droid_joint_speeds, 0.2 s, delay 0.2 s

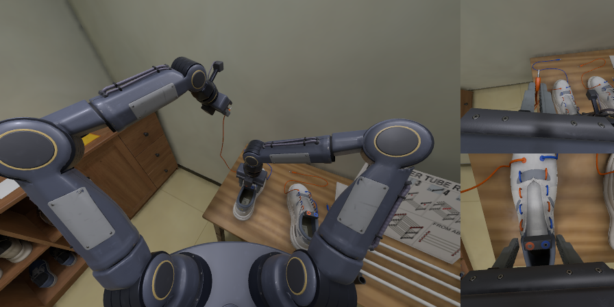R joints 11 39 45 114 -52 61 90, 385 -84 936, 0 -1 -100, -42 -91 1, 66. L joints 4 29 47 78 -38 58 3, 558 18 1199, 46 -38 -80, -64 -77 0, 8. Torso joints 527. Base. Head 0 49. Camera 51 0 1538, 66 0 -75, 0 -100 0

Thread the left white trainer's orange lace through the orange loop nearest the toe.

[0.07, -0.20, 0.26, -0.14, 0.25, 0.30, -0.15, 0.40, 0.00, 0.00, 0.00, -0.01, 0.00, 0.01, 0.00, 1.00, -0.004, 0.000, 0.000, 0.00, 0.00, 0.00]
